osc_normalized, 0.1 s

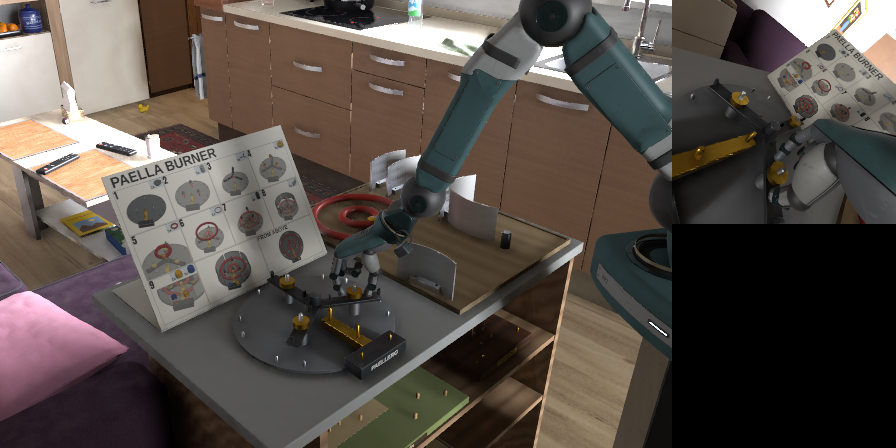R 495 -272 63, 0 0 -100, 83 -56 0, 18, tips 7 23 124, 24 69 126, 7 44 69. Base. Camera 778 742 751, -21 -86 -46, -97 23 1

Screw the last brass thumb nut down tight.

[0.000, 0.000, 0.000, 0.000, 0.000, 0.000, 0.89, 0.005, 0.016, 0.001, -0.001, -0.016, -0.002, 0.000, 0.000, 0.000, 0.000, 0.000, 0.000]
